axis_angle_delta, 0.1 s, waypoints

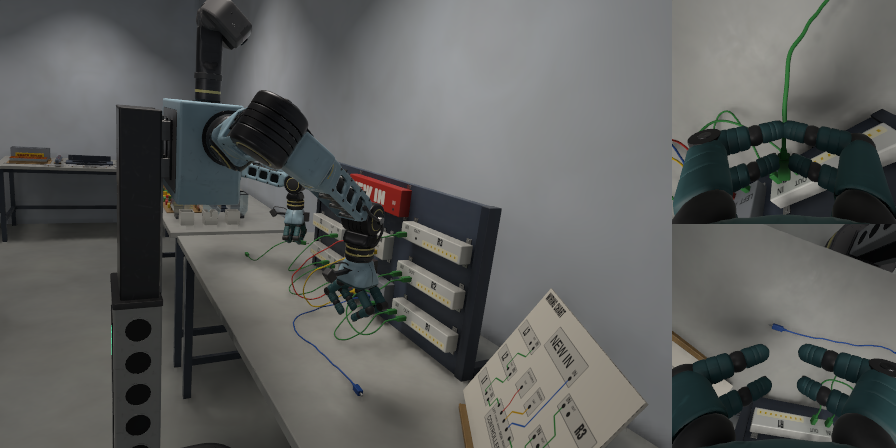R 288 -401 174, 2 1 -100, -30 95 0, 24, tips 19 -20 109, 19 20 109, -19 20 109, -19 -20 109. L 422 290 126, 4 -2 -100, 60 80 0, 0, tips 19 5 108, 19 -6 107, -19 -11 108, -19 11 107. Base. Camera -184 -1214 589, 44 87 -22, 90 -43 9

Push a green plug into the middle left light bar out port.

right position: 0.0 0.0 0.1; gripper: 2.5; thumb: 0.0 -0.1 0.0; index: 0.0 0.0 0.0; middle: 0.0 0.0 0.0; ring: 0.0 -0.1 0.0
left position: 1.3 -1.5 2.2; rotation: 0.01 0.01 1.00 12.3; gripper: 0.0; thumb: 0.0 -1.4 -1.4; index: 0.0 2.0 -2.2; middle: 0.0 2.1 -2.1; ring: 0.0 -2.1 -2.0
base: 0.1 0.0 0.0
